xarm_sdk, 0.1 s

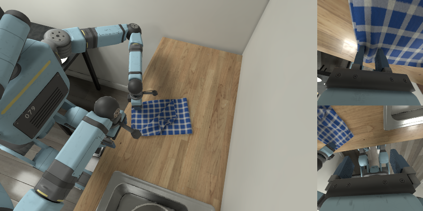R 509 -40 266, 0 0 -100, 0 -100 0, 94. L 463 247 16, 0 0 -100, 34 -94 0, 30. Camera 749 -289 944, -16 52 -84, 95 32 2
right.set_servo_cartesian([509.4, -39.5, 266.4, 180.0, 0.0, 0.0])
right.set_gripper_position(850)
left.set_servo_cartesian([463.0, 246.7, 16.4, -179.9, -0.1, 20.2])
left.set_gripper_position(272)

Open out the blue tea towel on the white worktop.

right.set_servo_cartesian([509.6, -39.5, 266.2, 180.0, 0.0, 0.0])
left.set_servo_cartesian([465.4, 241.3, 15.3, -179.9, -0.1, 20.2])
left.set_gripper_position(207)
